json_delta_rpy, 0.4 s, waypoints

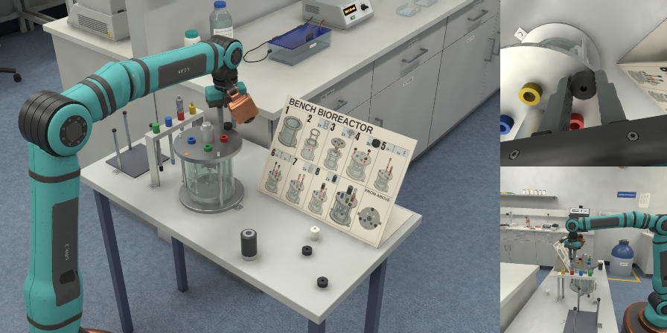R 691 253 204, 0 0 -100, 96 -27 0, 25. Camera -20 -1125 1072, 41 73 -55, 86 -51 -3

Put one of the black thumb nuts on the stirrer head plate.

{"arm": {"position": {"x": 0.5, "y": 0.0, "z": -0.4}, "rotation": {"roll": -0.1, "pitch": 0.0, "yaw": -38.7}, "grip": 0.37}}
